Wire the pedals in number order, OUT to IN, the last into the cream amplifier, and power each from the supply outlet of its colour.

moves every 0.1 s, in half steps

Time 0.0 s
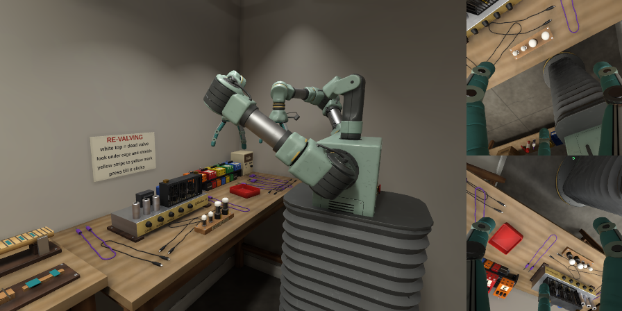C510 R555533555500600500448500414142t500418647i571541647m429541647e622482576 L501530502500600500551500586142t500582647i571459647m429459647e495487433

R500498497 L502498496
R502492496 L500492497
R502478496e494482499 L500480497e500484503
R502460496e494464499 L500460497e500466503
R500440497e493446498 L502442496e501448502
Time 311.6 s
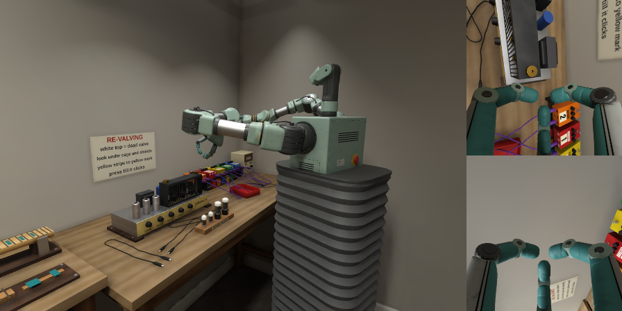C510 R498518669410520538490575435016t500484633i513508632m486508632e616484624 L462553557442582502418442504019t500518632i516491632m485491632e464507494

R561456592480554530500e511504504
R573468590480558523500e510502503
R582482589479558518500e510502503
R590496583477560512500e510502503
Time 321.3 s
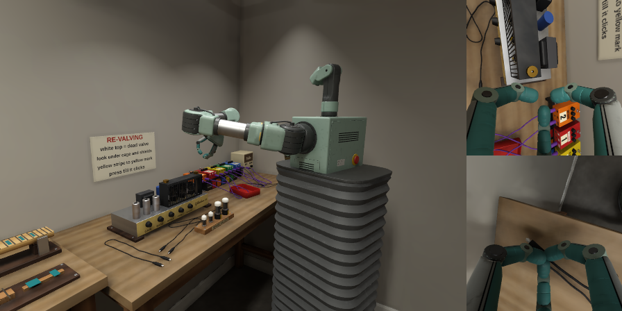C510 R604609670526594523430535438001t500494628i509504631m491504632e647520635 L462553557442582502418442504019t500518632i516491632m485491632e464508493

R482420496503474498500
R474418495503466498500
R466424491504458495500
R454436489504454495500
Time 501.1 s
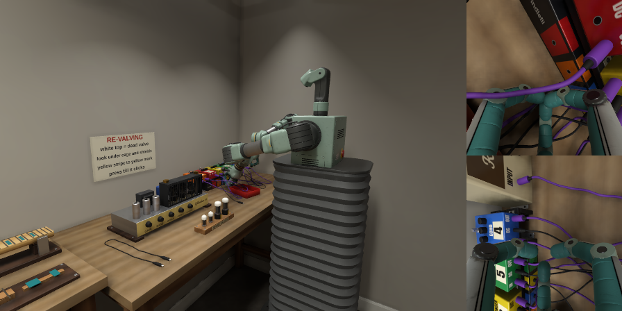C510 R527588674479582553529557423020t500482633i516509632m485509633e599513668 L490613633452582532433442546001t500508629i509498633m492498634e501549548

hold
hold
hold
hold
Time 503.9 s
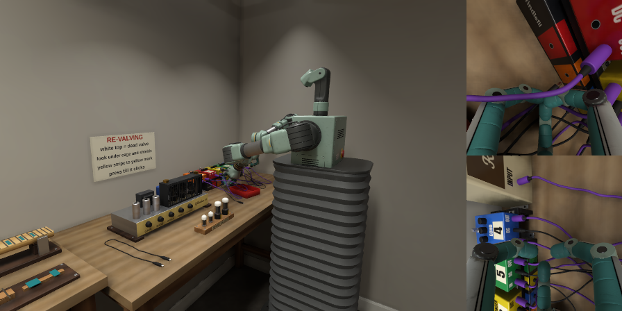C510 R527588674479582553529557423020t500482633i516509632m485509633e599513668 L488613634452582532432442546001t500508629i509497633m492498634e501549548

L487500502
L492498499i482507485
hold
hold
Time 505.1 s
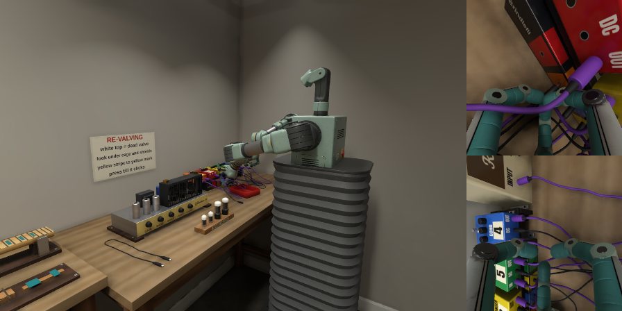C510 R527588674479582553529557423020t500482633i516509632m485509633e599513668 L484613636453582532432443547001t500507629i509497634m492497634e502548550

hold
hold
L496494501t500490492i478511479m523512478
L494490502t500489492i477511478m524513477
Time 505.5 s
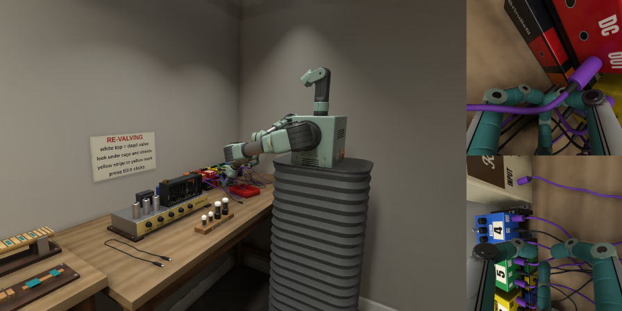C510 R527588674479582553529557423020t500482633i516509632m485509633e599513668 L484613637453582532432443547001t500507629i509497634m492497634e502548550

L489488506
L483488508m524513476
L474486509t500489492
L469486508m525513476
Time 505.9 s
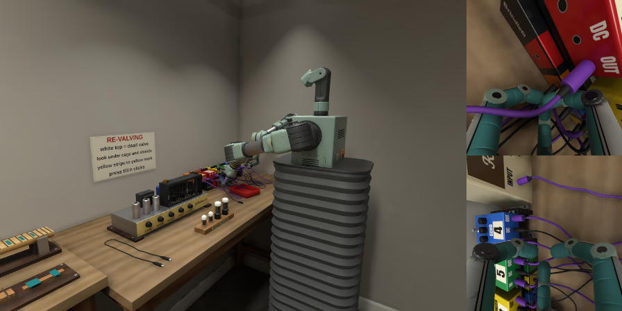C510 R527588674479582553529557423020t500482633i516509632m485509633e599513668 L483612638453583531432444547000t500506629i509496634m492496634e503548550

L472488509
hold
Lt500490492i476514477m525516476
L478490504
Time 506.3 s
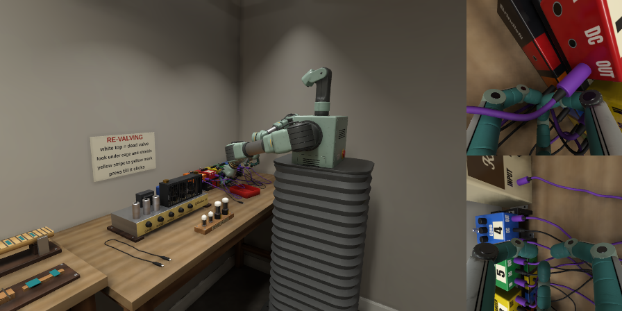C510 R528588674479582553529557423020t500482633i516509632m485509633e599513668 L482612638454583531432444547000t500504629i510494634m493494634e503547551

hold
hold
hold
L484492502
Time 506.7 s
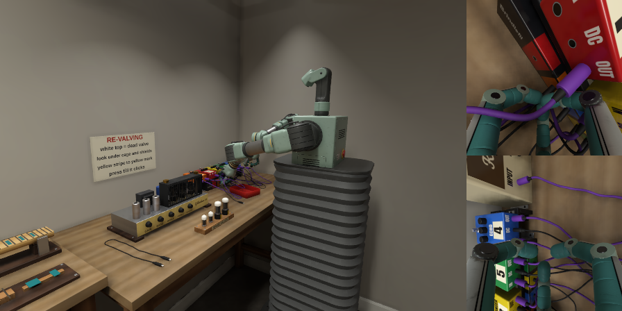C510 R527588674479582553529557423020t500482633i516509632m485509633e599513668 L482612638454583531431444547000t500504629i510494634m493494635e503547551

L490494500t500490491m525517475
L496496498
L502498496i475514476
L506498495
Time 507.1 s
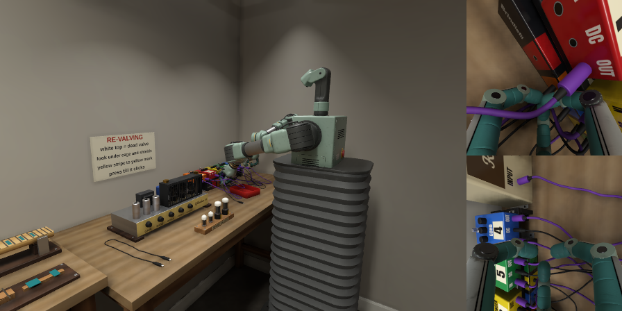C510 R527588674479582553529557423020t500482633i516509632m485509633e599513668 L483612638453583531432444547000t500504630i510495634m493495635e503548551

L508498494
hold
hold
hold
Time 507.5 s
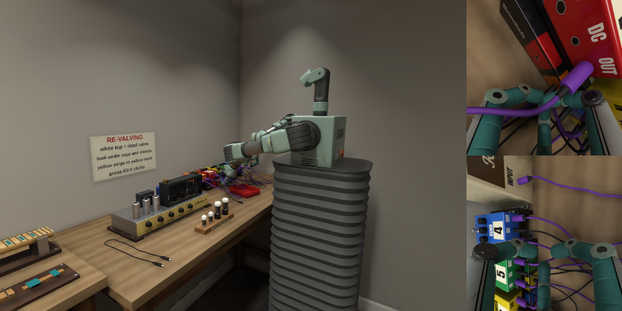C510 R527588674479582553529557423020t500482633i516509632m485509633e599513668 L483612637453582531432443546000t500506630i510497635m493496635e502548550

hold
Re488478494
Re479460488
Re472442483 Lm526514474
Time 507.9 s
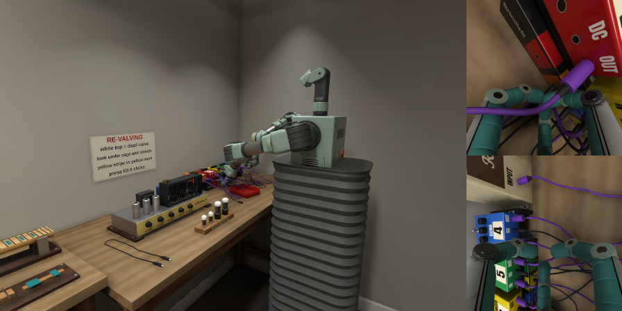C510 R527588674479582553529557423020t500482633i516509632m485509633e598510667 L483612637453582531432443546000t500506630i509497635m492497635e502548550

Re466438478
Re464438475
Re461440472
Re458440467
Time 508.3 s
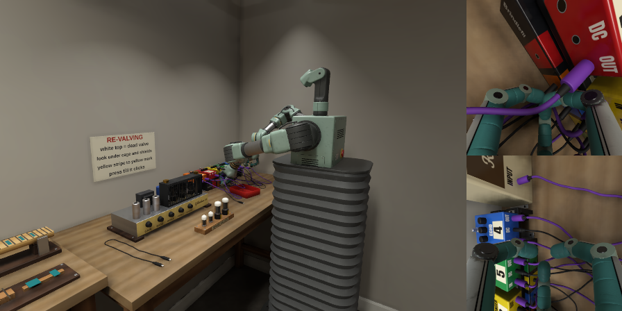C510 R527588674479582553529557423020t500482633i516509632m485509633e593499663 L483612637453582532432443546000t500506630i509497635m492497635e502548550

Re460446467
hold
hold
hold
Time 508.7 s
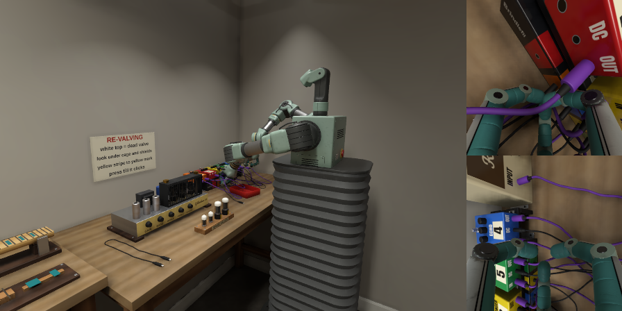C510 R527588674479582553529557423020t500482633i516509632m485509633e589492659 L483612637453582532432443546000t500506630i509497635m492497635e502548550

hold
R513492500e510508507
R526484505e538516521 L500498497t500490492i479510480m522511479
R552472513e576522535 L502498496t500499497i490503489m510504489
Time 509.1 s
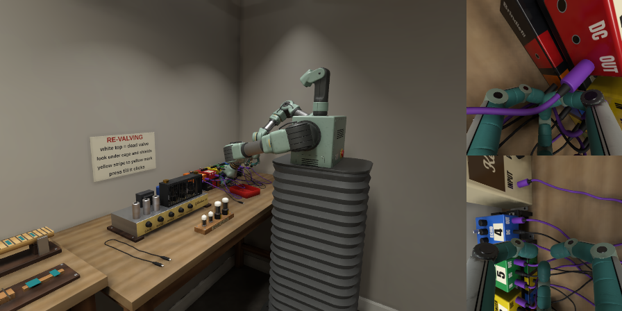C510 R529587675479582553529557423020t500482633i516509632m485509633e591493660 L483612637453582532432443546000t500506630i509497635m492497635e502548550

R573464520e608532544 L504498495t500508501i502497496m497497496
R588458527e627536542 L508498494t500510502i505495498m494495498
R590456527e632540536 L513496490t500505503i502496499m496496499
R576460521e612540526 L513494488t500510502i509492500m489492500
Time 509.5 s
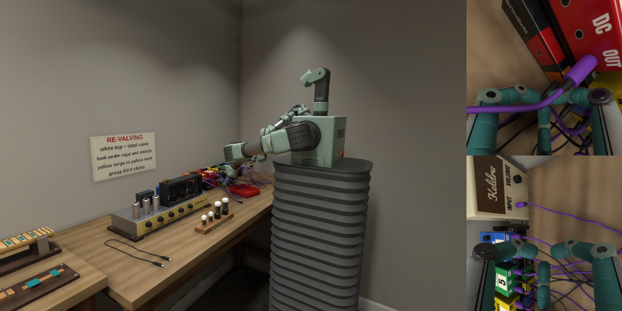C510 R543581679479582553529557423020t500482633i516509632m485509633e611497667 L485612637453582532432443546012t500514632i512493632m488493632e502548550

R556470515e582538516 L512492486t500516501i515490500m481489499
R530480507e547528510 L514490485t500520504i520488508m472484506
R514490502e521516504 L515490484t500518509i518491511m477487510
Re504506502 L520490483i512494510m481489511
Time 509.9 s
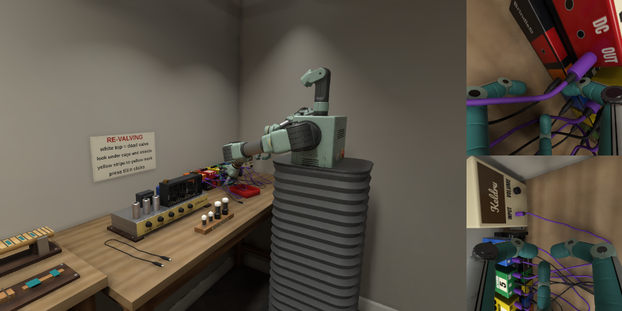C510 R548578681479582553529557423020t500482633i516509632m485509633e622502669 L486610635452582532432443546059t500536639i532481640m466483637e501547549

L522492483m486489508
L524492485i503499502m489489506
L523490488i501500500m491488505
L522488489i499500499m493487503
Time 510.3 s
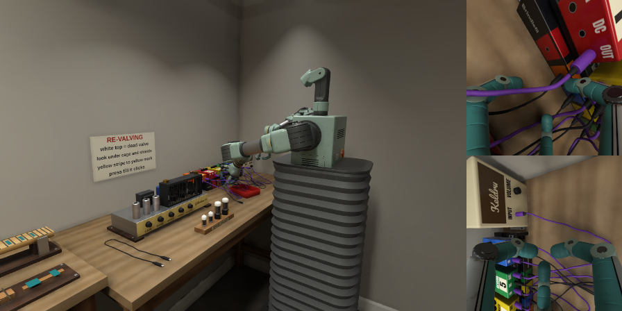C510 R548578681479582553529557423020t500482633i516509632m485509633e622502669 L489609633452582532432443546067t500539642i536479643m460482644e499547547

L520484490m495488502
L518482491t500501500i499500499m497488501
L517482490m497489501
L517480490t500501501m498490501
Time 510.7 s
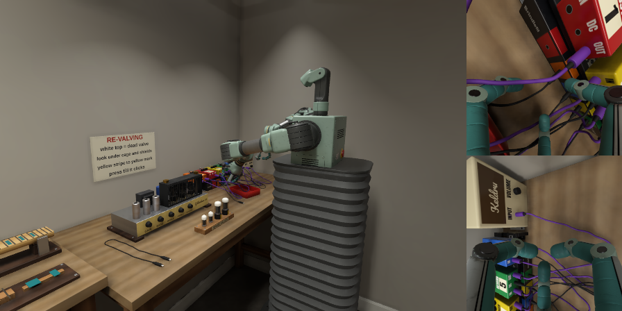C510 R548578681480582553529557423020t500482633i516509632m485509633e622502669 L491606632452582532432443546067t500540642i535479642m461477644e498545547

L519480488m498492500
L517480490m498493499
L517480490m499494499
L516480488m499495500
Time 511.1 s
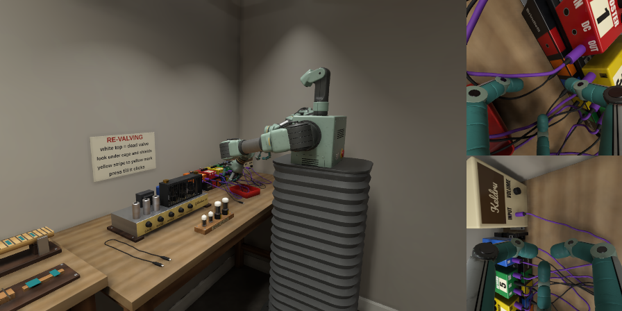C510 R548578681479582553529557423020t500482633i516509632m485509633e622502669 L493603631452582532432443546067t500540643i535479642m463475644e497543546

L514482489t500498498i496503495m503502496
L511480492t500493493i490506490m511509489
L508476494t500488490i490506491m511509489
L504464495i491505495m510508493
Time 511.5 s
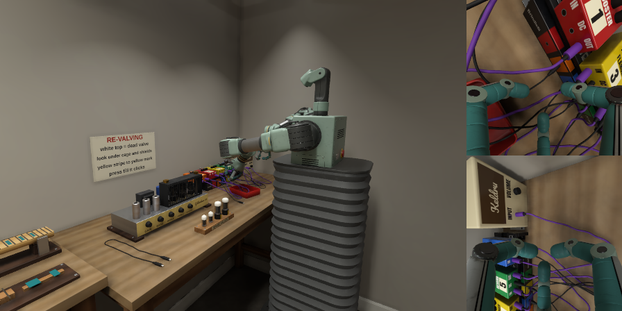C510 R548578681479582553529557423020t500482633i516509632m485509633e622502669 L495600630453582532432443546045t500531635i525485633m474484634e497541546

L504456495i492505499m508506498
L505448494500496500500t500498499m510507500
L507444492500490500500t500497500i495503500m504503500
L506452491499480498500t500495500i495503500m505503500
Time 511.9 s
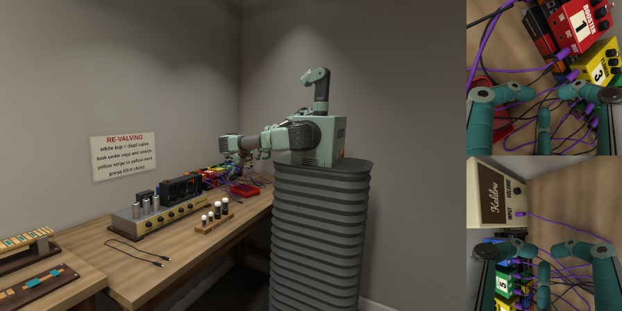C510 R548578681479582553529557423020t500482633i516509632m485509633e622502669 L495592629452582530431443544030t500526633i518489633m482489633e496537547

L506462491499472498500t500493500
L504478489499462496500
L503488488499454496500t500496500
L503494488499450496500t500500499i498501498m503502498
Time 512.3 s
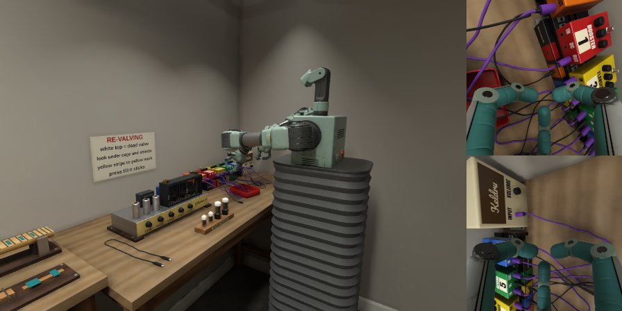C510 R548578681479582553529557423020t500482633i516509632m485509633e622502669 L496589628448584519422445529021t500520633i515491633m484491633e499532551

L503496488498448497500t500495497i492504495m508505495
L503496488499448498500t500498500i501500500m499500500
L503496488500452497500m498499501
L503496488500466497500
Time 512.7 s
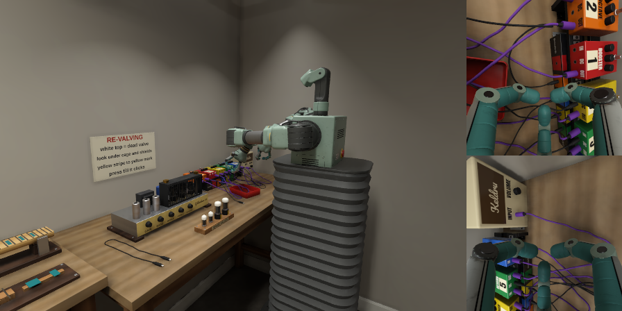C510 R548578681479582553529557423020t500482633i516509632m485509633e622502669 L496589626447585504416447506018t500518632i514492632m486492632e504529557

L501496492
hold
L501498494500498500500
L502498496
hold
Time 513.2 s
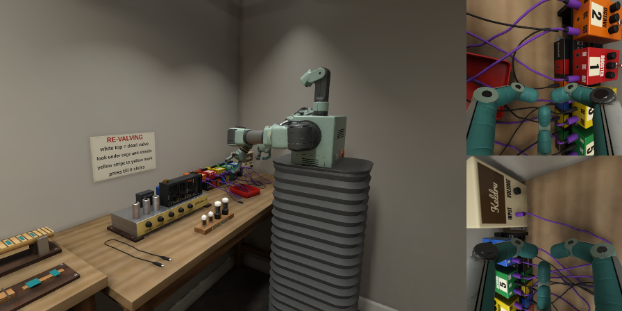C510 R548578681479582553529557423020t500482633i516509632m485509633e622502669 L496589625447585501415447501019t500518633i516491633m485492632e506529558

L502498496500490500500
L501498492500476497500
L502496486500462497500
L504496485500454497500
